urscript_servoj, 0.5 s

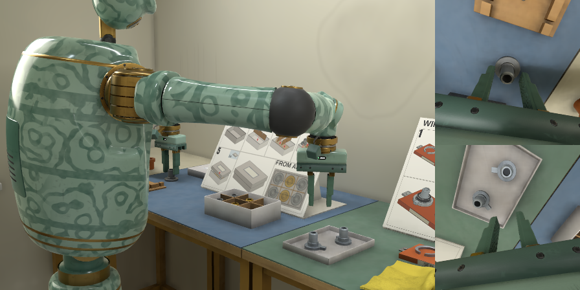R joints 95 54 -94 101 117 -100 24, 496 -284 96, 0 0 -100, -82 57 0, 29. L joints 99 81 -112 120 102 -83 84, 377 388 37, 1 -1 -100, -33 94 -1, 41. Torso joints 298. Base. Camera -252 -1312 471, 42 89 -19, 90 -43 0
servoj([1.6529, 0.9383, -1.6403, 1.7683, 2.0446, -1.7535, 0.4130]) # right
rq_move(188) # right
servoj([1.7198, 1.4061, -1.9551, 2.0886, 1.7873, -1.4520, 1.4702]) # left
rq_move(160) # left
set_torso([0.298])
set_base([0.000, 0.000, 0.0000])

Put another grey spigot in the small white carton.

servoj([1.7151, 1.4023, -1.9560, 2.0814, 1.7836, -1.4448, 1.4653]) # left
rq_move(227) # left
set_base([0.000, 0.000, -0.0006])
